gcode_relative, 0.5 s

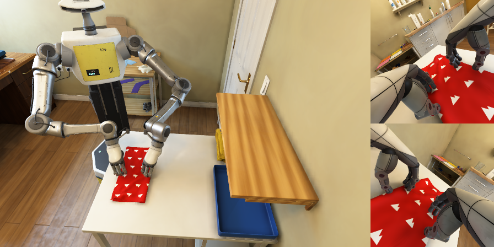R 633 -9 810, 4 11 -99, 99 -17 3, 37, tips 14 24 135, 25 77 135, 7 77 136, -11 78 131. L 689 110 810, -6 -11 -99, -76 64 -3, 37, tips 14 -24 134, 25 -77 135, 6 -78 135, -11 -78 131. Base. Camera 1341 11 1697, -68 32 -65, 40 92 4

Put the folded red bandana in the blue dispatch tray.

T1 G91 G1 X-0.4 Y0.3 Z-4.3 A0.1 B0.3 C-0.1 S37.2
T2 G91 G1 X-0.2 Y-0.5 Z-4.1 A0.1 B0.3 C0.2 S37.1
